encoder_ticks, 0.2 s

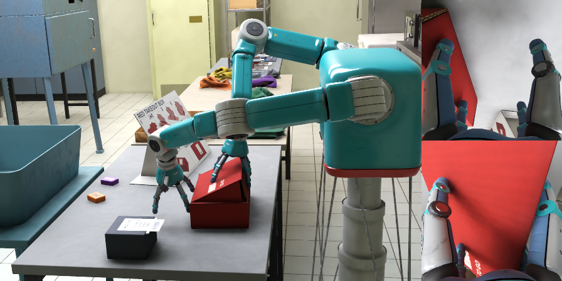R joints 110 22 -116 104 91 -46 -38, 400 -33 109, 17 1 -99, -74 66 -12, 126, tips 0 -76 122, 76 0 122, 0 76 121, -76 0 122. L joints 83 16 -97 41 119 -61 -100, 570 47 63, -4 -26 -96, 68 70 -22, 126, tips 0 72 124, 73 0 123, 0 -71 124, -73 0 123. Torso joints 485. Base. Camera 198 1634 714, 15 -95 -28, -99 -14 -4
3300,2299,727,3230,3081,1522,1621,126,0,-76,122,76,0,122,0,76,121,-76,0,122,2997,2227,947,2515,3397,1350,909,126,0,72,124,73,0,123,0,-71,124,-73,0,123,485,0,0,2048

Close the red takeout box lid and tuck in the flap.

3295,2303,732,3227,3100,1516,1597,118,0,-70,124,66,0,126,0,67,125,-69,0,125,2998,2227,946,2518,3396,1350,909,126,0,73,123,73,0,124,0,-77,121,-73,0,123,485,0,0,2048
